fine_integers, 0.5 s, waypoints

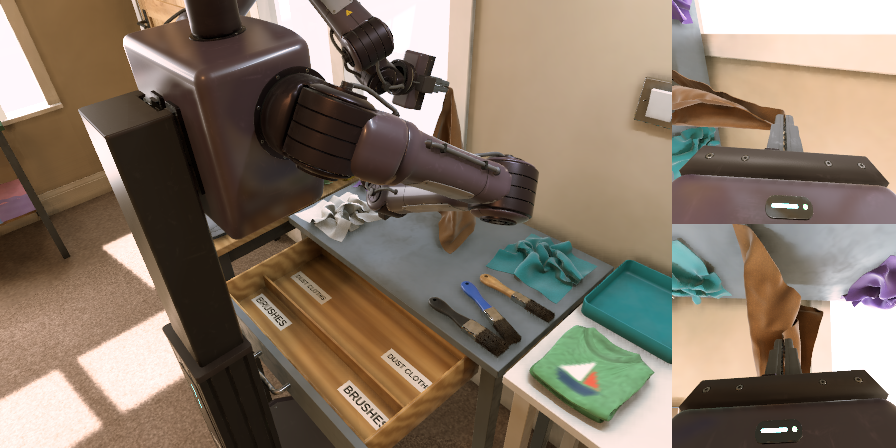R 519 2 969, 86 1 -51, -6 99 -10, 3. L 556 22 1197, 91 -1 -41, 41 0 91, 2. Base. Camera -241 -683 1613, 45 67 -59, 78 -61 -10
51947,219,96868,-1240,21066,-629,254,55602,2177,119682,15124,15058,9775,175,0,0,0

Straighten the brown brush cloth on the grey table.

50126,-3585,99262,-4101,20918,-2356,367,55357,4747,119071,15213,15087,9810,280,90,-103,0
